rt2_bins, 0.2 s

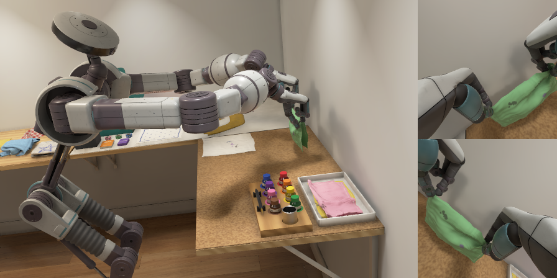R 919 30 172, 15 0 -99, 98 15 15, 0, tips 21 45 153, 25 65 155, 9 56 78. L 926 230 201, 14 -1 -99, -98 10 -14, 0, tips 21 -42 153, 26 -59 153, 9 -56 78. Base. Camera 589 -1621 759, -3 94 -34, 99 -2 -13

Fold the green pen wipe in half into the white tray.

0 131 103 128 128 123 130 255 128 128 128 128 128 128 128 128 128 130 103 129 128 121 130 255 128 128 128 128 128 128 128 128 128 128 128 128
